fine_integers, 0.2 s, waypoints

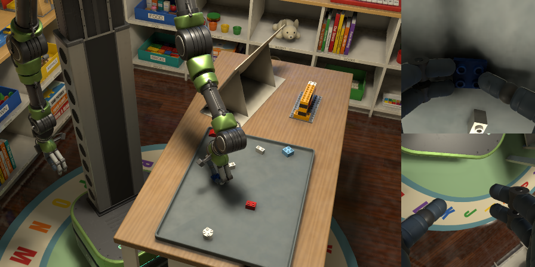R -77 -253 627, 38 8 -92, 90 19 39, 45, tips 0 -32 145, 12 30 147, -12 30 147. L 459 138 791, 2 0 -100, -100 7 -2, 21, tips 0 18 128, 12 -20 130, -12 -20 130. Base. Camera 1347 -600 1989, -61 45 -65, 59 81 1
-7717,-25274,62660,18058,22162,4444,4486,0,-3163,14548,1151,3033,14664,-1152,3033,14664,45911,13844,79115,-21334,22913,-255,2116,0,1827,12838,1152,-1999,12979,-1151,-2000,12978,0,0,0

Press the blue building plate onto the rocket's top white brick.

-7741,-25258,62666,18045,22152,4447,4537,0,-3247,14523,1152,3067,14670,-1151,3067,14670,45926,13838,79242,-21332,22912,-262,644,0,1417,12625,1152,-1646,12882,-1151,-1644,12879,5,-3,6
